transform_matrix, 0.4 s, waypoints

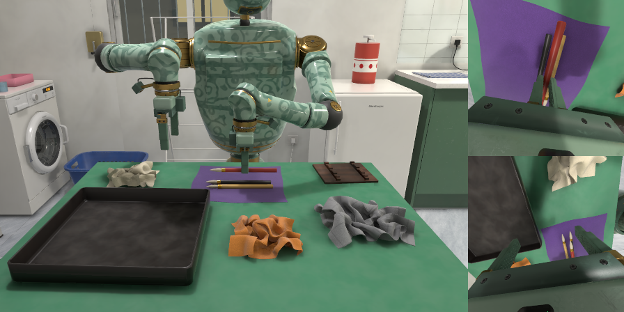R 538 -184 177, -1 -1 -100, -100 0 1, 110. L 463 18 61, -1 0 -100, 100 4 -1, 12. Base. Camera 1461 57 479, -93 -7 -36, -7 100 -1
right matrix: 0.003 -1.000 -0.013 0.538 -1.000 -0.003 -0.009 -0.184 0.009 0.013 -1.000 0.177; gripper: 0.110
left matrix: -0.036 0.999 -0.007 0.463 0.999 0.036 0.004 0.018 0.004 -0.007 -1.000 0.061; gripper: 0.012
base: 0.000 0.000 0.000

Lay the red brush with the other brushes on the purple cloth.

right matrix: 0.003 -1.000 -0.012 0.538 -1.000 -0.003 -0.009 -0.184 0.009 0.013 -1.000 0.177
left matrix: -0.038 0.999 -0.004 0.466 0.999 0.038 -0.001 -0.001 -0.001 -0.004 -1.000 0.039; gripper: 0.000
